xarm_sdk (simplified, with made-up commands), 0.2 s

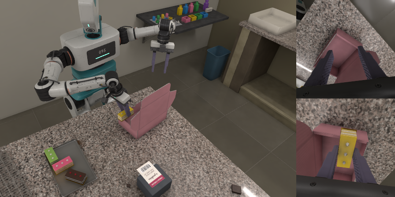R 495 -112 133, 8 26 -96, -100 -1 -9, 34. L 455 175 262, 14 -21 -97, 72 69 -5, 60. Base. Camera 1174 -690 1044, -50 55 -67, 70 71 6
right.set_servo_cartesian([495.2, -112.1, 133.3, -174.7, 14.8, -88.1])
right.set_gripper_position(226)
left.set_servo_cartesian([455.3, 175.0, 262.5, -177.3, 14.2, 134.5])
left.set_gripper_position(396)
base.move(0.0, 0.0, 0.0)

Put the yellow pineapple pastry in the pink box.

right.set_servo_cartesian([508.5, -63.3, 130.3, -173.7, 15.2, -88.3])
right.set_gripper_position(208)
left.set_servo_cartesian([455.3, 175.0, 262.7, -177.2, 14.2, 134.5])
base.move(-0.1, 0.0, 0.0)
